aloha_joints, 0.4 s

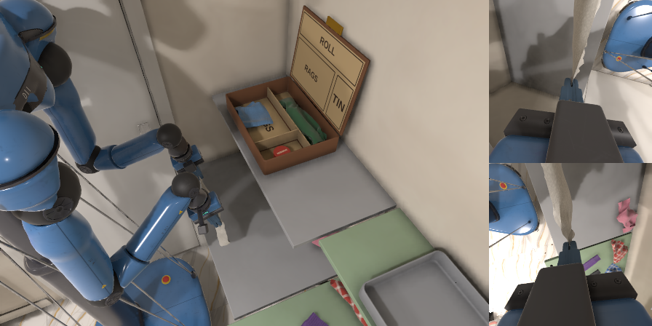R joints -26 -12 130 -7 -104 -66, 374 -103 282, 26 0 -97, 97 -1 26, 2. L joints -26 -11 129 -6 -105 -67, 374 101 282, 25 0 -97, -97 0 -25, 2. Torso joints 840. Base. Camera 303 -669 1196, 20 63 -75, 93 -36 -5
[-0.447, -0.198, 2.259, -0.112, -1.825, -1.167, 0.02, -0.446, -0.204, 2.263, -0.117, -1.819, -1.159, 0.02, 0.840, 0.000, 0.000, 0.000]

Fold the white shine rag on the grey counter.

[-0.450, -0.221, 2.265, -0.112, -1.807, -1.163, 0.01, -0.449, -0.229, 2.270, -0.118, -1.800, -1.154, 0.00, 0.840, 0.000, 0.000, 0.000]
